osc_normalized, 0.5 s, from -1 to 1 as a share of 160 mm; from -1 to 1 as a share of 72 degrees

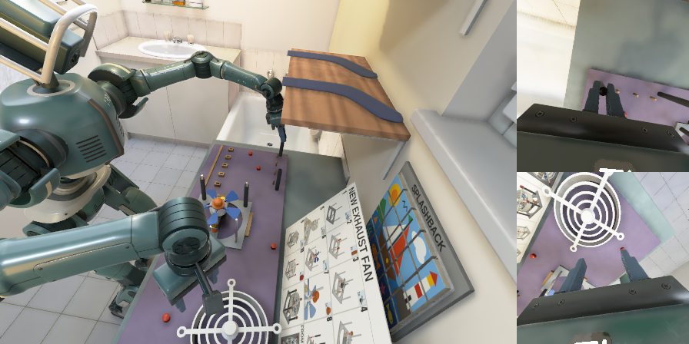R 510 -344 182, -1 0 -100, -58 -82 0, 63. L 638 318 124, 34 0 -94, 0 -100 0, 13. Base. Camera 622 -532 675, -6 75 -66, 99 15 7

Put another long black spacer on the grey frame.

[0.000, 0.000, 0.000, 0.000, 0.000, 0.000, -0.15, -0.318, -0.341, 0.076, 0.001, -0.002, -0.047, 1.00, 0.000, 0.000, 0.000]
